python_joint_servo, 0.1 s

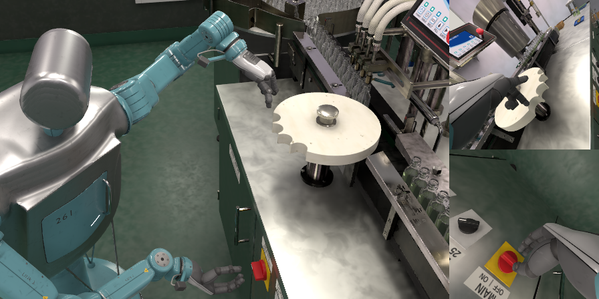R joints 53 -5 -93 72 -29 -42 -105, 499 215 597, 69 70 17, 14 9 -99, 24, tips 14 26 124, 22 65 125, 7 65 124. L joints -40 67 105 132 90 -83 23, 408 459 984, 26 2 -97, -96 -8 -26, 0, tips 51 -87 90, 15 -61 128, 6 -44 74. Torso joints 105. Camera 915 -480 1690, -43 65 -63, 83 56 1
right.servo_j([0.919, -0.088, -1.622, 1.263, -0.498, -0.729, -1.838])
right.gripper.move(0.024)
right.move_thumb(0.014, 0.026, 0.124)
right.move_index(0.022, 0.065, 0.125)
right.move_middle(0.007, 0.065, 0.124)
left.servo_j([-0.695, 1.172, 1.840, 2.303, 1.565, -1.440, 0.404])
left.gripper.move(0.000)
left.move_thumb(0.051, -0.087, 0.090)
left.move_index(0.015, -0.061, 0.128)
left.move_middle(0.006, -0.044, 0.074)
torso.move(0.105)

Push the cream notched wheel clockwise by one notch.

right.servo_j([0.891, -0.018, -1.635, 1.374, -0.525, -0.774, -1.840])
right.gripper.move(0.055)
right.move_thumb(0.015, 0.009, 0.124)
right.move_index(0.021, 0.084, 0.126)
right.move_middle(0.005, 0.084, 0.125)
left.servo_j([-0.707, 1.127, 1.718, 2.357, 1.434, -1.274, 0.454])
left.move_thumb(0.029, -0.043, 0.079)
left.move_index(0.011, -0.053, 0.126)
left.move_middle(0.006, -0.043, 0.075)
